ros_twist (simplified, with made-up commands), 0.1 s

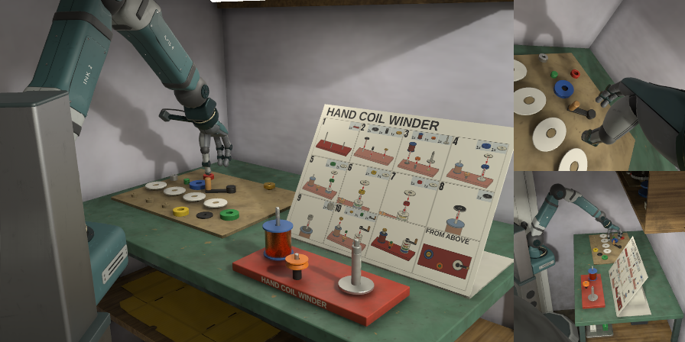R 610 -167 92, -1 0 -100, 95 -31 0, 62, tips 15 8 124, 23 86 125, 6 85 125. Base. Camera -767 -462 495, 95 13 -29, 13 -99 -4

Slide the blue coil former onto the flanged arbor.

twist: {linear: {x: 0.168, y: 0.143, z: -0.031}, angular: {x: 0.00, y: 0.08, z: 0.28}}
gripper: {position: 0.062}
thumb: {thumb_x: 0.000, thumb_y: 0.000, thumb_z: 0.000}
index: {index_x: 0.000, index_y: 0.000, index_z: 0.000}
middle: {middle_x: 0.000, middle_y: 0.000, middle_z: 0.000}
cmd_vel: {linear: {x: 0.000, y: 0.000}, angular: {z: 0.00}}
